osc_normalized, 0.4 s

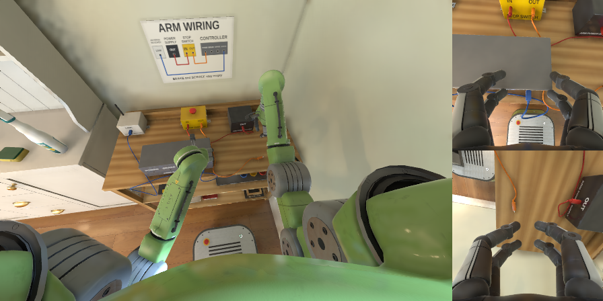R 528 -247 178, 2 -10 -99, 98 20 0, 22, tips 18 -19 147, 18 19 147, -18 19 147, -18 -19 147. L 462 62 134, 57 0 -82, 2 -100 1, 72, tips 18 44 146, 18 -44 147, -18 -44 147, -18 44 147. Base. Camera 102 -11 726, 53 -7 -85, -14 -99 0

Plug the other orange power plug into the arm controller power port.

[0.001, 0.006, 0.001, 0.000, 0.000, 0.000, 0.65, 0.000, 0.000, 0.000, 0.000, 0.000, 0.000, 0.000, 0.000, 0.000, 0.000, 0.000, 0.000, -0.002, 0.007, -0.003, 0.000, 0.000, 0.000, -0.15, 0.000, 0.000, 0.000, 0.000, 0.000, 0.000, 0.000, 0.000, 0.000, 0.000, 0.000, 0.000, -0.275, 0.540, -0.002]
